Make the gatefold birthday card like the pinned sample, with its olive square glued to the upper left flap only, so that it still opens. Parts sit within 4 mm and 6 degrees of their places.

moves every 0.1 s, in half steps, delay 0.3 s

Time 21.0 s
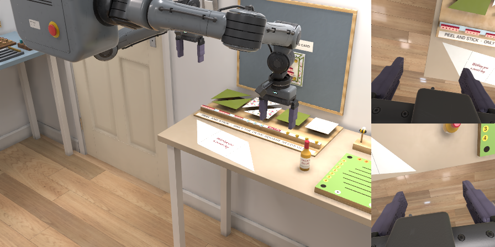C529 R568691586500600500577500437094e533593528 L499678701500600500577500437094e418651675

hold
R500496500 L500496500
R500484500e500484500 L500484500e500484500
R500470500e500468500 L500470500e500468500
R503458501e500458500 L503456501e500458500
R500450500e499456498 L500450500e503456501
R500450500e499456498 L500450500e501456502
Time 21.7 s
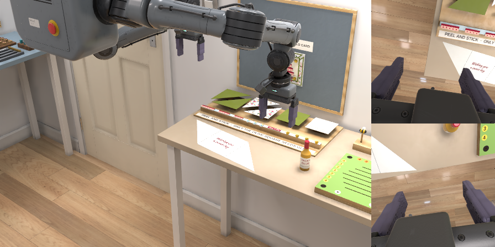C529 R568687586500600500577500437094e533590528 L499674701500600500577500437094e418648675

R499454498e499458498 L500454500e501458502
R500462500e500462500 L500460500e500460500
R500462500e500460500 L500460500e501460497
R500462500e501460502 L500460500e501460497
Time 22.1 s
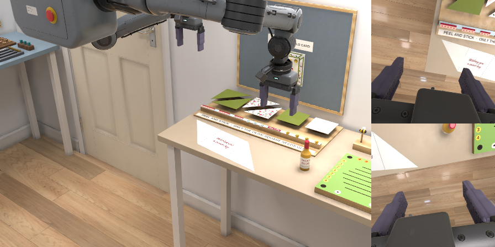C529 R568677585500600500577500437094e533580528 L499664701500600501578500437094e418638676

R500460500e500460500 L499460498e499460498
R500460500e500460500 L499460498e500460500
R500460500e500460500 L500460500e500460500
R501466502e501462502 L501466502e501462497
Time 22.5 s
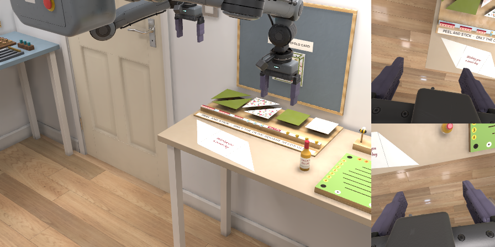C529 R568668585500600500577500437094e533572528 L499655701500600500577500437094e418629676

R500482500e502470503 L500480500e498470497
R500494500
hold
hold
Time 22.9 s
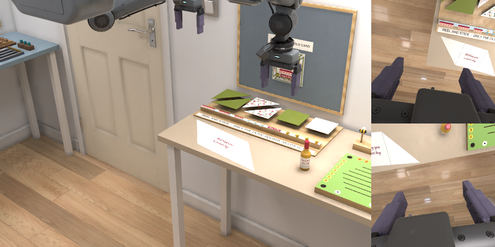C529 R568661586500600500577500437094e533564528 L499648701500600500577500437094e418621675

hold
hold
B501498500
B503492500
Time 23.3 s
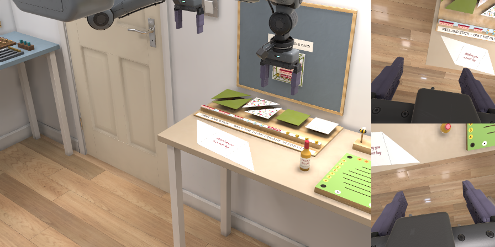C529 R568661585500600500577500437094e533563528 L499648701500600500577500437094e418621675

B505482500
B509471500
B512462499
B514455499
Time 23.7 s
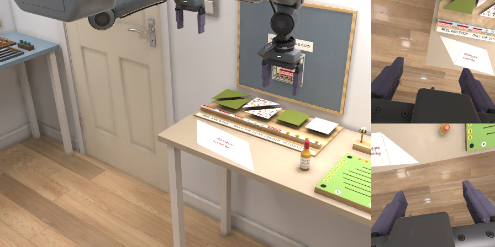C529 R570661585500600500577500437094e535563528 L501648700500600500577500437094e419621675

B516448500
B518443500
B520439499
B520437499
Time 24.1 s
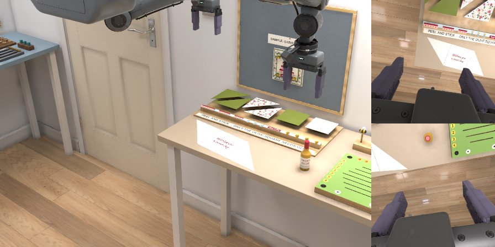C529 R590661576500600500577500437094e555563519 L521648692500600500577500437094e440621666

B520437499
B519439499
B519442500
B517446500
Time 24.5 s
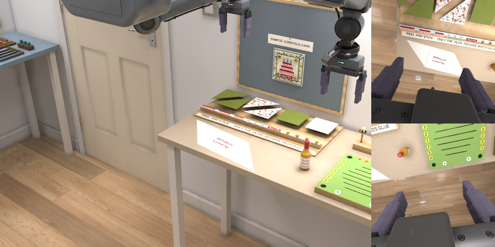C529 R617661565500600500577500436094e582563508 L549648681500600500577500436094e467621656

B515452499
B513459499
B510468500
B507478500
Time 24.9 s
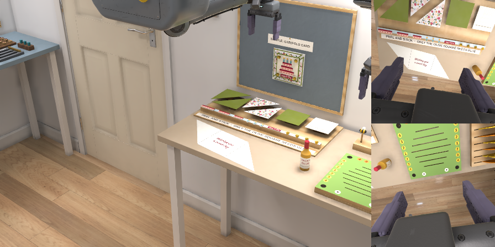C529 R639661556500600500577500436094e600563501 L570648672500600500577500436094e486621648

B504487500
hold
hold
hold
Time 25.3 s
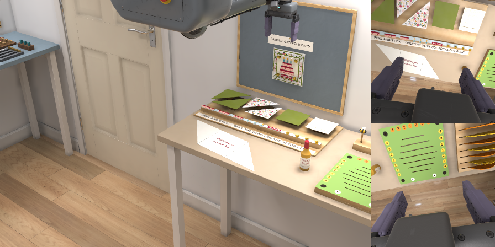C529 R651661551500600500577500436094e616563494 L583648667500600500577500436094e502621642

hold
hold
hold
R486506504500496500460 L487508498
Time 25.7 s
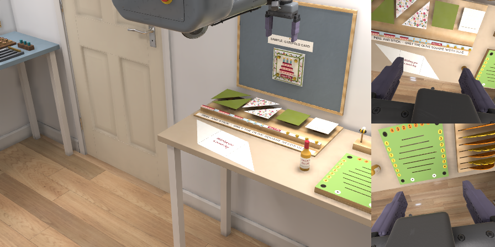C529 R651661551500600500577500436094e616563494 L583648667500600500577500436094e502621642

R469514510501490497460 L470518497
R445528517500480496460 L445532494501502502500e450540491
R426536524500474493500 L425540492501504502500e432552476
R414540529502470492500 L415548491e423556470
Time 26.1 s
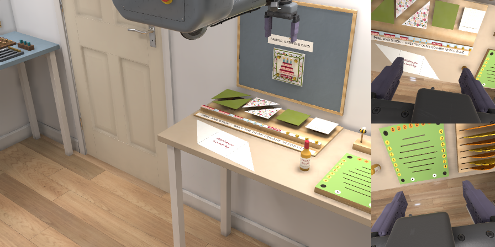C529 R648663552501600500579499439094e616563494 L580650666500600500577500436094e499623642

R412542528500470493460 L412550490501504502500
R413542530500470493460 L412550490
R414542532502470492460 L413550492501504502500
R410542529500468493463 L412552490
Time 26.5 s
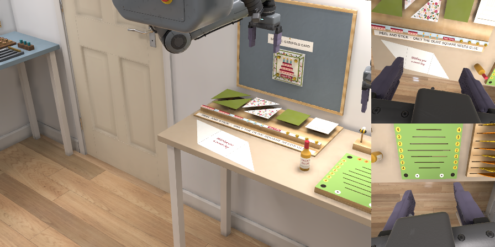C529 R630671558507600501590494457052e616565494 L562660664499600501575502434094e482635637

R411542531500468493500 L412550490499502503500
R413542530500470493500 L415552491501504502500
R413542530502470492500 L420558492501504502500
R411542531502470492500e509552549 L435566493
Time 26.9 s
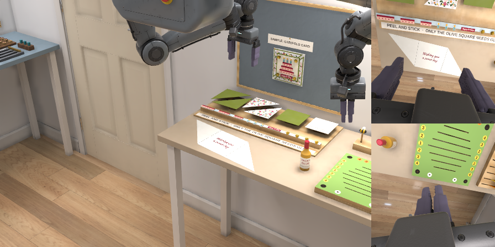C529 R611680564512599503597489480000e618573500 L543671662498600502574503433094e463642631

R413540530500470493500 L453572496
R414540532500468493500 L467576497501502502500
R413542530500468493500 L476580496
R413542530500470493500 L480582498
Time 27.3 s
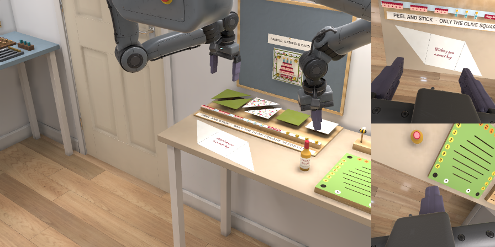C529 R592690571517598507598483503000e620585511 L528685661498600502573503431094e448643624

R411540531500470493500 L483580499
R411542531500470493500e476566568 L480580498
R411542531502470492500e474558577 L480580498502502499500
R411540531502468492500e468556583 L482582497
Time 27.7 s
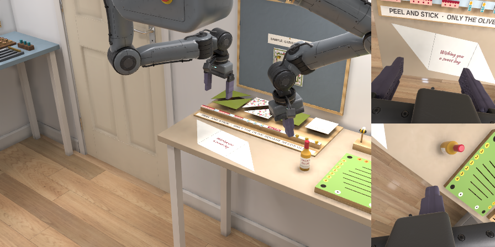C529 R572699578520597512594477526000e616601524 L524703660497600503572504431094e444644620

R411540531500468493500e461554585 L482582497500502500500
R413540530500470493500e453550588 L482580497
R411540531500470493500 L481574500
R413540530500470493500 L486558499
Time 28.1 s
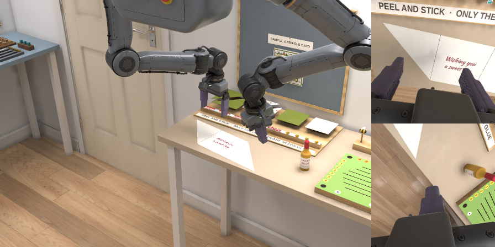C529 R555707584522596517585472545000e611611537 L520719660497600503571504430094e444644617

R418538527500472493500 L490538499
R438528521500478496500 L496520500
R462516514501486497500 L499506498501502502500
R484508505
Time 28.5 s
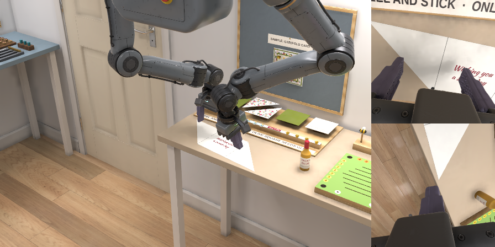C529 R535716590524594523571467563000e599622555 L516734659497600503571504430094e446644616

L500498500500500500500
hold
L500500500
hold
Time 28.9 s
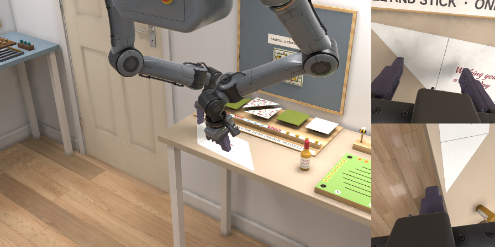C529 R528720593524594525564466568000e590626563 L516735659496600503570505429094e446644616

Re503502486
R498500501e506506471
R499500498e506506464
Re505506466
Re504506472
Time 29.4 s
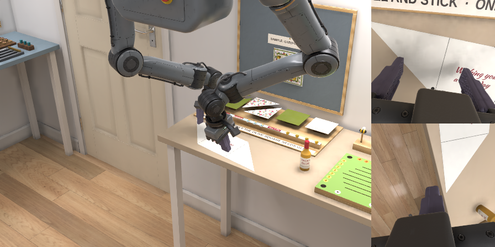C529 R528720593524594525564466568000e591626560 L516735659496600503570505429094e446644616

Re500506474
Re499506475 L500500500
Re495506477
Re493508476
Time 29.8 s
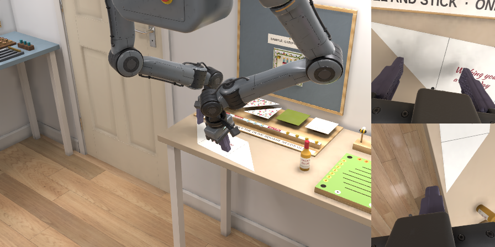C529 R528720593524594525564466568000e592628552 L516735659496600503570505429094e446644616

Re491510477
Re488510477
Re485510476
R501500502e482512474
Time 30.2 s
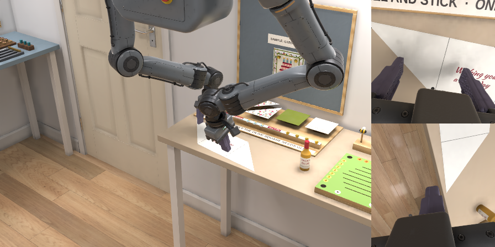C529 R528719593523594525565466568000e590630547 L516735659496600503570505429094e446644616

Re479514473
Re475516471
Re471516468
Re467516466
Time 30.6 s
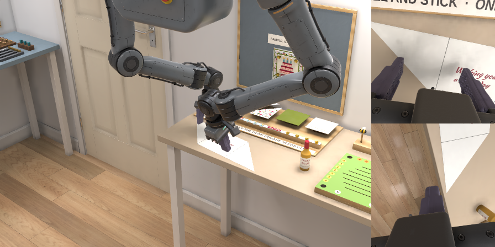C529 R528719593523594525565466568000e586633540 L516735659496600503570505429094e446644616

Re464514464
Re459514460
Re452514457
Re447512452
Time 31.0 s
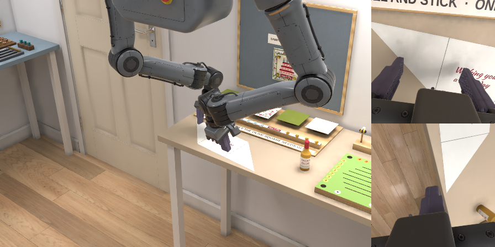C529 R528719593523594525565466568000e578636532 L516735659496600503570505429094e446644616

Re445510452
Re440506452
R500508500503500498500e450504465 L500506500
R499520498506500494500e470502486 L501518502
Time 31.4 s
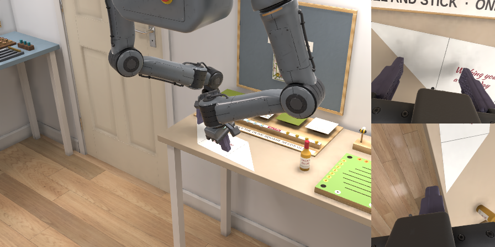C529 R528719593523594525565466568000e567639522 L516735659496600503570505429094e446644616

R499536498512500488500 L504524502
R497554499517500482500 L504524502502502499500
R495568496521500480500 L500522500
R494570494522500479500 L499520498500500500500
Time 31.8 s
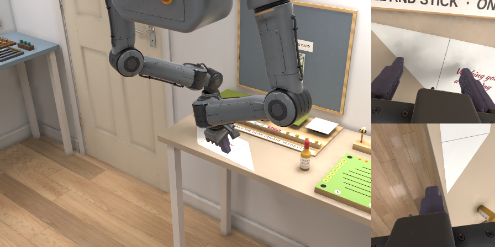C529 R528723593526592528563462567000e559640517 L516738659496600503570505429094e448644617

R497568495522500479500 L497512495
R497566495521502480500 L489510486
R499556494518500484500 L479510473
R495540491512500488500 L468510463
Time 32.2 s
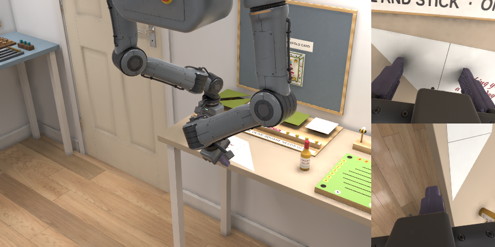C529 R527737592540582542556442560000e546642522 L516742660497600503570504429094e449644617

R496524490505500492500 L465510458
R498510497 L461510456
R502502496500500500500 L463510459
L470510467
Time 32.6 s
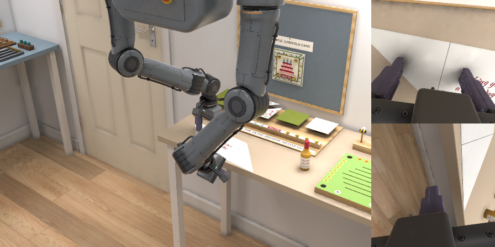C529 R526748591548571551549430552000e532642530 L513742655498600503571504429094e444643613

L475510475
hold
hold
hold
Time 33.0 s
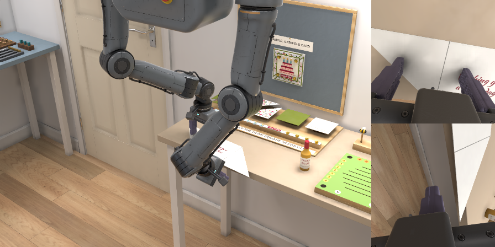C529 R527748591549571551549429551000e532642530 L508742649498600503571503429094e438643609

hold
hold
R496500498
hold
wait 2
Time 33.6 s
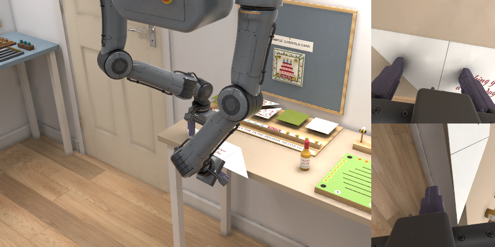C529 R527748591549571551549429551000e532642530 L507742648498600503571503429094e438643609

R512502504
R523502514
R529500524
R525494529
R514476522
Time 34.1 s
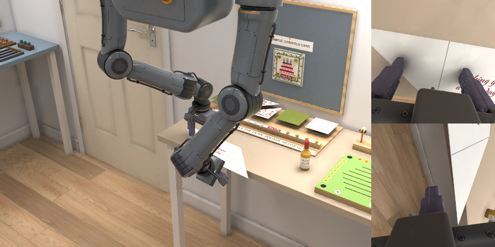C529 R528749592549571551549429551000e534643530 L507742648498600503571503429094e438643609

R497460514e532502487
R480456517
R472462524
R468474531
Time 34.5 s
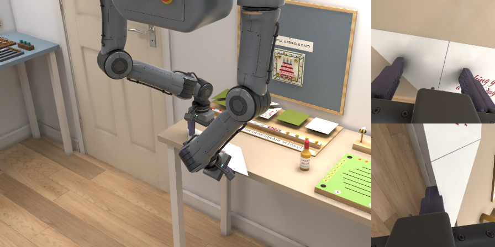C529 R532746597549571551549429551000e538643530 L507742648498600503571503429094e438643609

R469484533497500502500
R478492532489500509500
R488498531484500517500
R502500529480500521500
